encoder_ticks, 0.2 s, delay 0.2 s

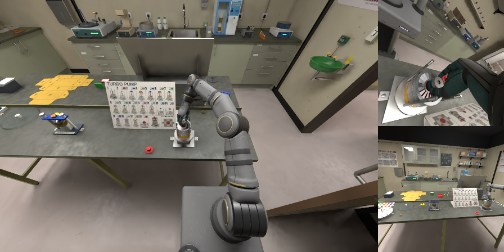R joints 3 59 42 47 1 102 -115, 484 190 168, -4 3 -100, -80 59 5, 20, tips 13 16 105, 13 62 105, 5 37 62. Torso joints 570. Base. Head 0 50. Camera 17 159 688, 64 0 -77, 0 -100 0
2085,2714,2527,2583,2057,3210,734,20,13,16,105,13,62,105,5,37,62,570,0,0,2048,2049,2617

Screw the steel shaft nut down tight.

2111,2689,2528,2634,2078,3160,770,14,13,20,104,13,58,105,5,37,62,570,0,0,2048,2049,2617
